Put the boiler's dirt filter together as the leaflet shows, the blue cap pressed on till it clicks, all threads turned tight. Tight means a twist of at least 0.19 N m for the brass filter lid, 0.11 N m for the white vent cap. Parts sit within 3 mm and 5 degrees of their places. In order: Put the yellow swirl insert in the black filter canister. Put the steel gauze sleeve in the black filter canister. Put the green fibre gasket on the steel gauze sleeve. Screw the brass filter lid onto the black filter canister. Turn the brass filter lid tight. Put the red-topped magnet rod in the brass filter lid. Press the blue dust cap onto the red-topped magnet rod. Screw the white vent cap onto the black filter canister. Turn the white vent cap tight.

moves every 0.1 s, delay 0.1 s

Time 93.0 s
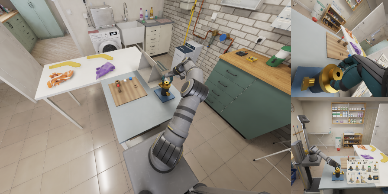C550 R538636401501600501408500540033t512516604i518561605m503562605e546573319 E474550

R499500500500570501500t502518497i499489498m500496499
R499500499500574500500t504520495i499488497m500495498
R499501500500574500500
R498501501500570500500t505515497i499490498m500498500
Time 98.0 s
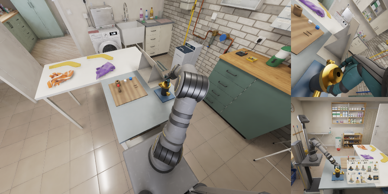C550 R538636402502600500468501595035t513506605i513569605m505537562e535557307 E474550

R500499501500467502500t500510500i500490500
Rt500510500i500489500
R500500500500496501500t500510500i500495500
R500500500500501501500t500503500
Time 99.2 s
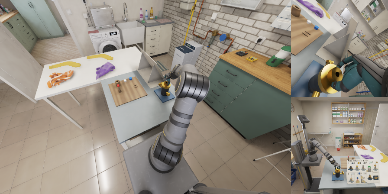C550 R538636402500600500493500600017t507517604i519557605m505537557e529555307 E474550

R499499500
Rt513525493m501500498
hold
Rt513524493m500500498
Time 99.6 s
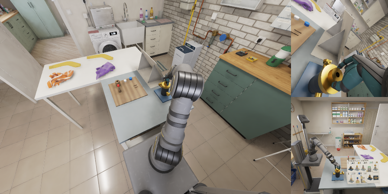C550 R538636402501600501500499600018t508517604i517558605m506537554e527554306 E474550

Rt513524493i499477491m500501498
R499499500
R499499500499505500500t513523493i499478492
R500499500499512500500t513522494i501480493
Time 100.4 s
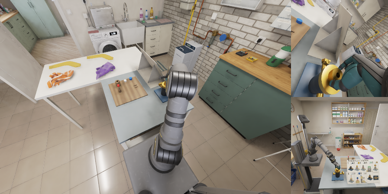C550 R538636402500600501513499599019t514516604i514558605m506538552e523554307 E474550

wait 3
Rt507518496
hold
hold
R501498500i502484496
hold
Rt507520495
hold
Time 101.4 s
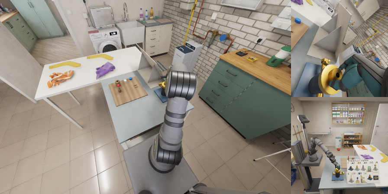C550 R538636402501600500513500599020t514516604i512558605m506538552e523554307 E474550

Rt506518496
hold
R501499499500502500500t506516497i502486496
R501499499500509500500
R501499499500515500500i502487496
R500499500500515500500
R500499500
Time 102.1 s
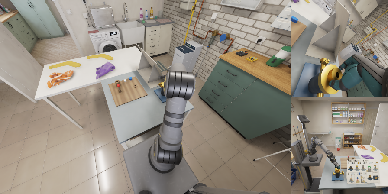C550 R538636402500600500522500597020t513516605i513558605m506538552e519554307 E474550

Rt507518495i502483495
Rt508520495i502482495
Rt508521495i502481494
Rt508522494i502480493
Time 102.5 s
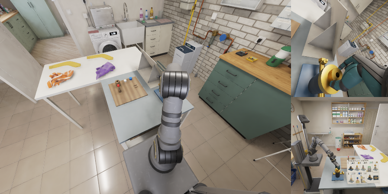C550 R538636402501600500527499596019t513516604i514558605m506538552e518554307 E474550

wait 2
R500499500500508500500
R500499500500515500500
R500499500500515500500
hold
Rt510521495i500480494
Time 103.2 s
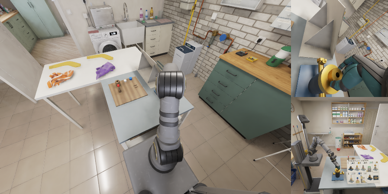C550 R538636402500600501539499592019t511516604i515558605m506538552e513555308 E474550

hold
Rt511520495i500481494
Rt512519495i502483495
Rt511517496i502486496
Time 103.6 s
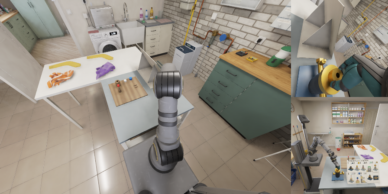C550 R538636402501600501540499592019t511516605i512558605m506538552e513555308 E474550

Rt509515497i501487497
Rt504507499i500493499
R500499500500500500500t499500500i499500500
R501499500500499500500t500499500i500501500
R501499500500498500500t500499500i500501500
R501500500500498500500t500498500i500501500
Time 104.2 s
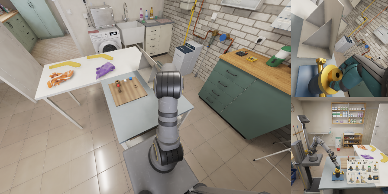C550 R539636402501600501539499592022t512514605i512560606m506538552e514555308 E474550

R500500500t500497500i500502500
Rt500494499i500509499m500499504
Rt501497500i500507500m500498506
Rm500499507
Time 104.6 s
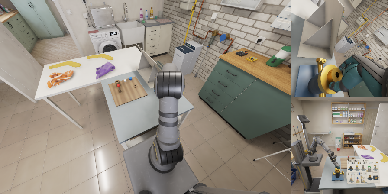C550 R539636402501600501538499593028t512510604i512565605m506537554e514554308 E474550

Rt501501500m500500505
Rm500500504
hold
hold
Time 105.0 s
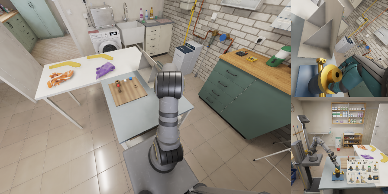C550 R539636402501600501538499593029t513510604i512568606m506536562e514554308 E474550

R499500501m500500501
hold
hold
R500500500
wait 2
R500500500500501500500t500506500i500495499
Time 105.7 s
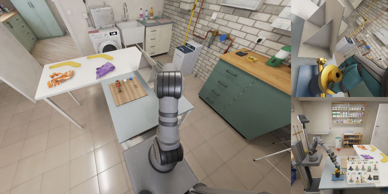C550 R538636402501600501538499593029t513510604i512568606m506536562e514555308 E474550

R500500500500502500500t500511500i500489499
R500500500500503500500t500507499i501494499
R500500501500503500500t501514498i502488498m500500498
R500500501500503500500t502522494i503481495m500500497
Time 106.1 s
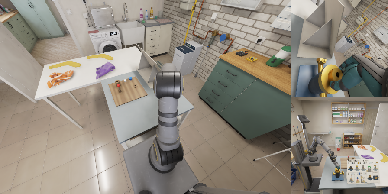C550 R538636402501600501540499592020t512516604i513561605m506536562e513555308 E474550

R500500501500505500500t502524494i502479494
R500501501500518501500t503527492i502478493m500500497
R500500501500533501500m500500497
R501500501500545500500t505527492i503478493
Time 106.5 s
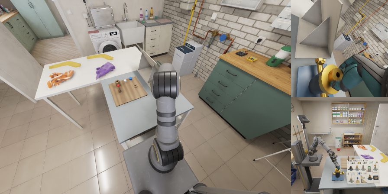C550 R538636402499600500554500584018t508517604i513559605m506536558e508556309 E474550

R501499500500548499500t508527492m500500497
R501499500500536499500t512527492
R501499499500521499500t516526493i501479493m500500497
Rt520525494i500480494
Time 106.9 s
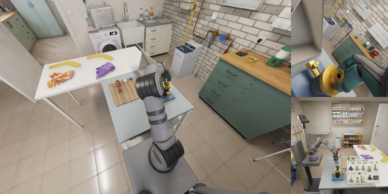C550 R538636402500600501583499556016t500518603i516558605m506536555e498562313 E474550

Rt522523495i499482495m500501498
Rt519520495i501486496
R498500503500501500500t516517496i500489497
Rt514514497i500491498
Rt513512498i500493498
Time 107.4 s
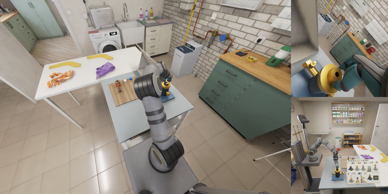C550 R539636401501600500585499553017t506518604i512559605m506537553e497563314 E474550

Rt507506499i501496499
R498499503t500501500i501500500
Rt500499500
R498499503t501499500i500501500
Rt502498500i500502500
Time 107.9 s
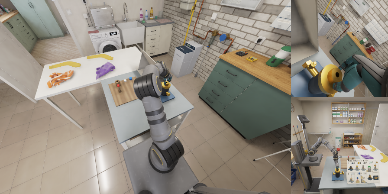C550 R539636401501600500585499553020t503516604i513560605m506537553e497563314 E474550

Rt502498500i500503500
R500495501t505492500i500509500m500499503
R500486500t508490500i500509500m500500505
R500478500t506494500i500506500m500500505
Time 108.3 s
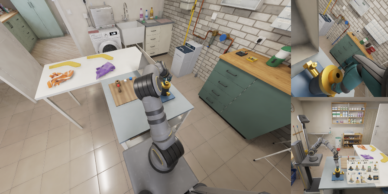C550 R538634402501600501585499553030t508509604i513568605m506537555e497562313 E474550

R500473500t504498501m500500505
R500477500t502501501m500500505
hold
hold
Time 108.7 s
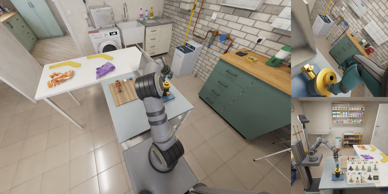C550 R538627402501600501585499553033t513507605i513570605m506537561e499560311 E474550

Rt500501500
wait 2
Ri500502500m500500501
Rt500496500i501506501m499500510
Rt500489500i503513501m498508527
Rt500484499i504513500m498532540
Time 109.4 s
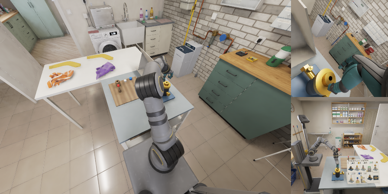C550 R538627402501600501585499553036t513507605i513574606m505536568e499560311 E474550

Rt500485498i504512498m499550532
Rm500545516
Rt500495499m500523502
Rm500510500
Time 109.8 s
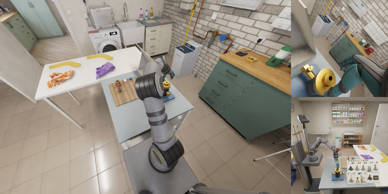C550 R538627402501600501585499553081t513491603i517585605m504584606e499560311 E474550

Rm500504500
hold
Ri500503499
hold
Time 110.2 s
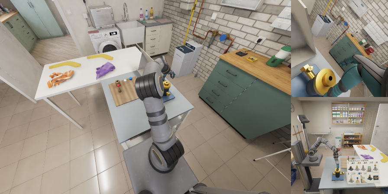C550 R538627402501600501585499553081t513489603i517587605m503589605e499560311 E474550

R496497501500498500500t500502501i500501500m500499500
R486490501500494500500
R471485502500489500500t500504501i500497501m500496500
R455484503500484500500t500506501i500496501m500498500
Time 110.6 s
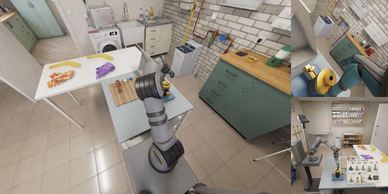C550 R535624402501600501582499557081t512491604i518587605m503588605e498559310 E474550

R444487504500480500500t500501500i500499500m500499500
R438491505500478500500t500503501i500497500
R435495505500478500500t500506502i500497501m500497500
R435498505500478500500t500499500i501500500m500499500
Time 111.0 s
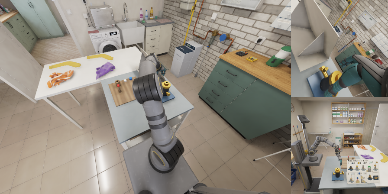C550 R516621403501600501567499574076t512496605i517583606m504586605e497557305 E474550

R434500505500478500500t500502500i500496500m500495500
R435501505500478500500t500501499i500498499m500495500
R434502505499478500500t500507500i500497500m500491500
R434504505499478501500t500502500i500497500m500495500
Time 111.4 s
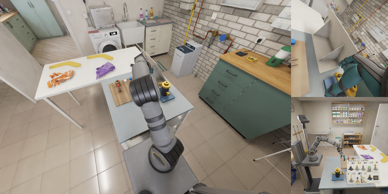C550 R495621405501600501547499588068t512499605i518580605m504580605e494557304 E474550

R434505505500478501500t500503500i500496500m500495500
R435507505500478501500t500502500m500495500
R436509505500478500500t500507500i500497500m500495500
R436511505500478500500t500508500i500496500m500495500
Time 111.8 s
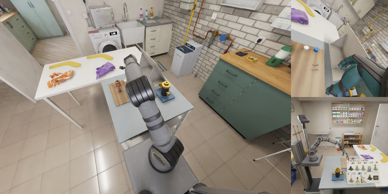C550 R473623406501600500524500597059t513503605i518576606m504573605e490560306 E474550

R436513505500478500500t500509500i500492500m500495500
R436515505500478501500t500502500i500496500m500495500
R438518505500478501500t500504500i500496500m500495500
R441523505500478501500t500501500i500496500m500495500
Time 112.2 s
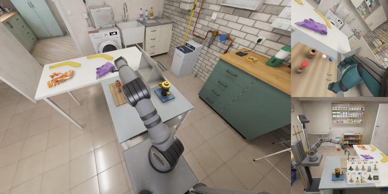C550 R452628408501600500499500600047t513509605i518570606m504568605e486567311 E474550

R446529505500479501500t500506500m500495500
R456536504500480501500t500502500i500495500
R469538503500483501500t500503500i500495500
R483531502t500502499i500498500m500499500
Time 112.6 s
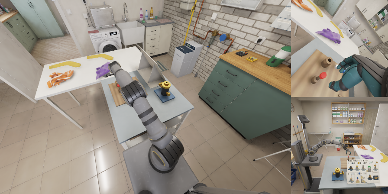C550 R437638409501600500477500597038t513513605i518565606m504563605e483576317 E474550

R493520501t501510498i500494499m500496499
R498510500t500501500i500498500m500499500
R501504500t500501500i500499500
Rt500497500m500502500
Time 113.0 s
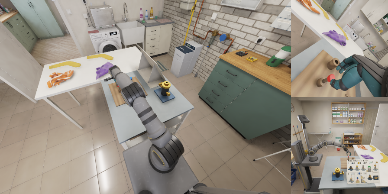C550 R434644409500600500472500596031t513517605i518561605m504561605e482578318 E474550

Rt500499500i500501500
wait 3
R500499500500499500500
R500500500t500502500i500498500m500499500
R500505500t500503500
R501512500t500501500
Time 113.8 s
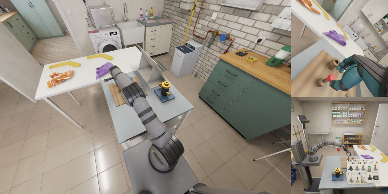C550 R434644409500600500472500596032t513517604i518561605m504562605e482578319 E474550

R501516499t500501500
R501516500t500505499i500496499m500499500
R500511500t500504500i500496500m500497500
Rt500504500i500495500m500496500
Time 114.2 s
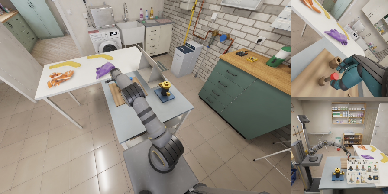C550 R435648409500600500471500596027t513520604i518558605m504561605e482580319 E474550

R500503500t500503500m500496500
Rt500503500i500495500m500496500
Rt500503500i500495500m500496500
Rt500503500i500495500m500496500
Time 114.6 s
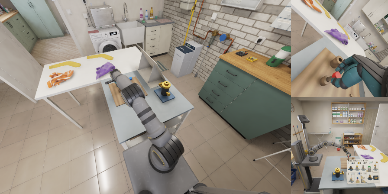C550 R434650409500600500472500596019t513524604i518554605m504556605e482580319 E474550

Rt500499500i500499500m500496500
Rm500496500
Ri500501500m500496500
Rm500495500
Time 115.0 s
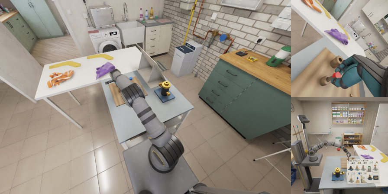C550 R434650409500600500472500596017t513523604i518552606m504552605e482580319 E474550

Rt500505499i500496499m500500499
Rt500511498i500493498m500500499
R501495500t500512497i500493498m500500499
R501482500t500510498m500497499
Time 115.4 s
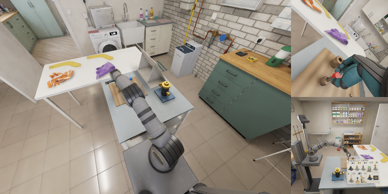C550 R434650409500600500472500596014t513525604i518550605m504552605e482580319 E474550

R501469500i499494498m500496499
R501459500t501508498m500495498
R503454500500501500500
R509450499500504500500
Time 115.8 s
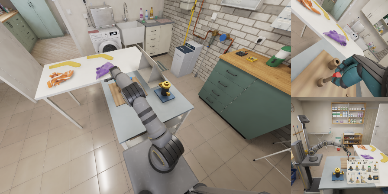C550 R434641409500600500471500596013t513525604i517550605m503552605e483576318 E474550

R519447499500508500500t501510497i500493498
R534446498500511500500t501512496i500492497m500495498
R547450497500512500500
R559456496500513500500t501512496
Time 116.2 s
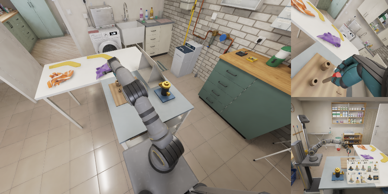C550 R441624409500600500480500598012t513526604i518550605m503552605e487568314 E474550

R565464495500513500500
R570471495500514500500
R571476495500513500500
R573480495499513500500
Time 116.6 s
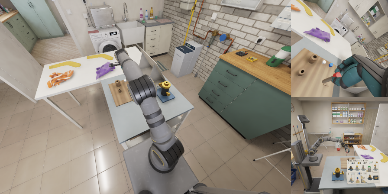C550 R462612407500600501494499600012t513526604i518549605m503552605e495558307 E474550

R574483495499513499500
R575486495499513499500
R574488495500513499500
R574490495500513500500t500510497i499494498m501495498
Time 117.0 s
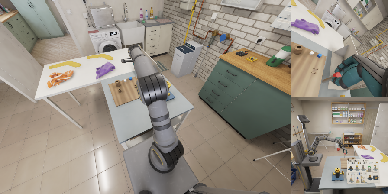C550 R485607406500600500509500600012t513526604i518549605m503552605e503553302 E474550

R575493495500514500500t500508498i499495499
R575495495499514500500t500507498i499496499
R575498495500513500500t500508498i500495499
R575501496500513500500i500495498
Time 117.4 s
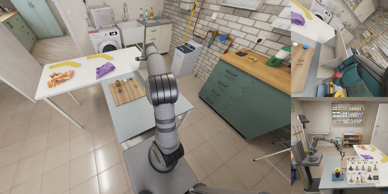C550 R509605404500600500524500597012t513525604i517549605m503552605e509551299 E474550

R572506496500513500500
R565513496500512499500
R551518497500510499500
R532517498
